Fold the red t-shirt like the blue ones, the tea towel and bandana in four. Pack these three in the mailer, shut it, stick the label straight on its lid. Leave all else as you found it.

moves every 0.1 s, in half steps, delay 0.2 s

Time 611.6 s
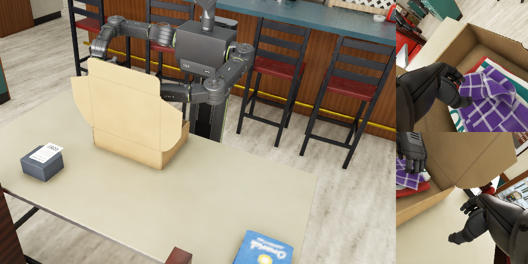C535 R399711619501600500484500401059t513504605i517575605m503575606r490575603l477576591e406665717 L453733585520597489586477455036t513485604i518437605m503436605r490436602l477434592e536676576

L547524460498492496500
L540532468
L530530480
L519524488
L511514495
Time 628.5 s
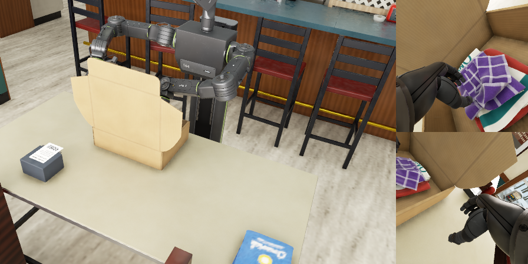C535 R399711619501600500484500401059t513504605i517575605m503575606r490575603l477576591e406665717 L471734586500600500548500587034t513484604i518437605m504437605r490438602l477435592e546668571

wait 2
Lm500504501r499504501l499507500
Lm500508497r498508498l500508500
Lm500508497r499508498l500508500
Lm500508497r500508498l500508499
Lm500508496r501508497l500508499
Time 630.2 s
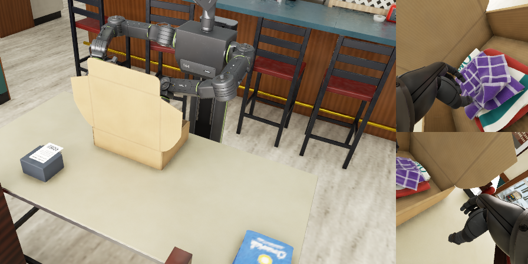C535 R399711619501600500484500401059t513504605i517575605m503575606r490575603l477576591e406665717 L471734586500600500548500587020t513484604i518437605m504465589r491466589l481462585e546668571

L500498500502504499500m500505494r501505494l503505496e496484500
L500498500502510499500m499504494r500505494l503504496e497474499
L500500500504516498500m500504493r500505494l503505495e499468498
L501500497504524495500m500504493r500504494l503504495
L501502497506530495500m500503493r501504494l503504495
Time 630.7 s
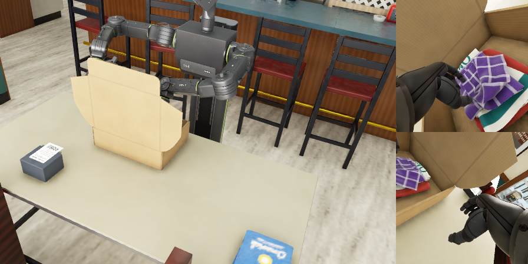C535 R399711619501600500484500401059t513504605i517575605m503575606r490575603l477576591e406665717 L470734586501600500552499585017t513484604i518437605m504472579r492474581l483470579e546665570

L500500496508534494500m500503493r501504494l503504495
L499502498508534494500m500502494r501503494l503504495
L498504496508534494500m500501495r500503494l503503495
L499504498506536495500m500500496r500502495l503502495
L498504496506536495500r500501496
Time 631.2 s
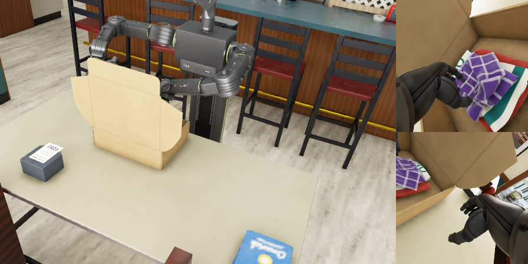C535 R399711619501600500484500401059t513504605i517575605m503575606r490575603l477576591e406665717 L470735585506600504569493572015t513484604i518437605m505476569r494479571l485476572e549663569

L498504496506536495500m500499497r500500497l502501497
L498506496508536494500r500499497l502500497
L498508496507536492500m500499497
L496510497506536490500r499499498l502500497
L496512497505534488500m500499497r499499498l502500497
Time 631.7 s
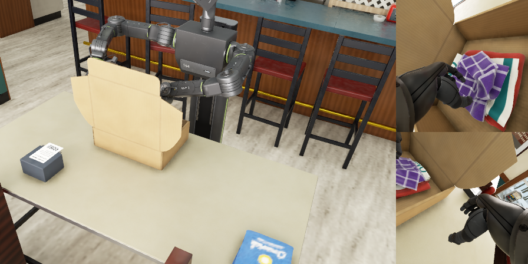C535 R399711619501600500484500401059t513504605i517575605m503575606r490575603l477576591e406665717 L470737584512599507584486552015t513484604i518437605m505475565r494480565l485477567e551662569

L496514500505534488500r499499498
L497516499505534488500m500499498r500499498l502500497
L497518499505534488500m500498498r500499498
L497520499505532488500r500499498l502500497
L499522503504526491500m500498498r499499498
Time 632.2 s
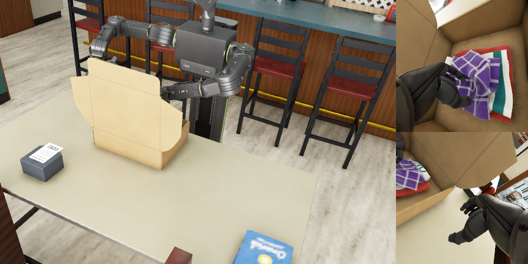C535 R399712619501600500484500401059t513504605i517575605m503575606r490575603l477576591e406665717 L469740584522597506593477530016t513484604i518437605m505474562r493479562l485478564e548662569

L503522505m500499498r499499498l502499498
L507520510501508497500m500499498r499499498l502499498
L511516512m500499498r500499498l501499498
L514510515499502498500m500498498r500499498l501499498
L517504516501504497500r500499498l501499497
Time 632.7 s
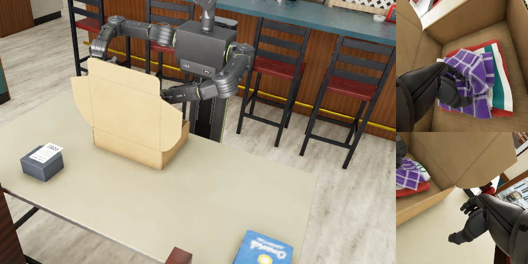C535 R399712619501600500484500401059t513504605i517575605m503575606r490575603l477576591e406665717 L469744585527596505594472518017t513484604i518437605m505471558r493477559l485477561e547665570

L519500515502510495500m500498498r499498498
L517498512502516490500m500498498l501499497
L515496508502518490500r499498498l501499497
L511496504500516491500m500498498
L508496503r500498498l501499497
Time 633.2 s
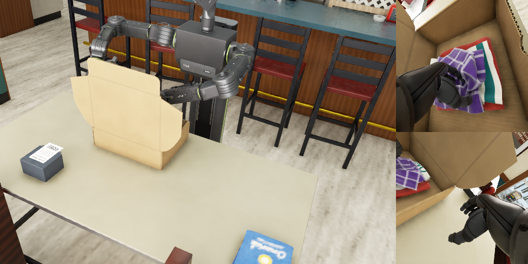C535 R399711619501600500484500401059t513504605i517575605m503575606r490575603l477576591e406665717 L472745587532595504594468512019t513484604i518437605m504468555r493475555l485476557e547664570

L505498502501506497500
Lm500499499r500498498l501499497
hold
L503498501r499498498l501499498
Ll501499498
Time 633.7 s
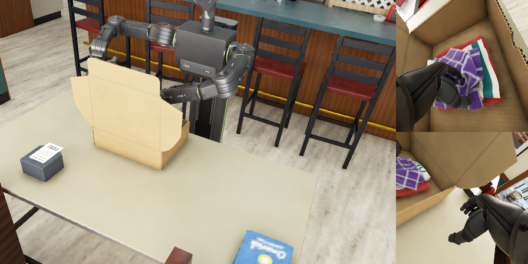C535 R399711619501600500484500401059t513504605i517575605m503575606r490575603l477576591e406665717 L473744587534594502594466507020t513484604i518437605m504466554r493472553l484475554e547664570

Lr499498499
Lr500498499l500499498
L503498501499502498500r500498499l500499498
L504498500r500498499
L504498498500508496500l500499498
L505498497501512493500l500499498e487492505
L506498495499518489500l500499498
L507498492500522487500l500498498
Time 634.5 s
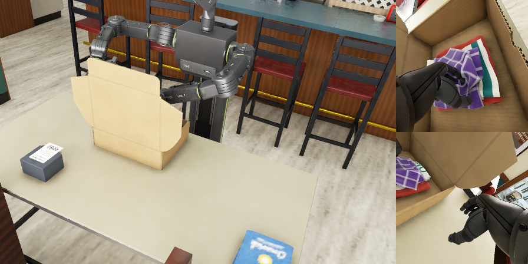C535 R399712619501600500484500401059t513504605i517575605m503575606r490575603l477576591e406665717 L473744587535594502593465506020t513484604i518437605m504466553r492468550l484473551e546664570

L507498492499526485500
L507498492499526485500
L507496492499528485500l500498499
L509496491497528486500l500498498
L509496491498526487500
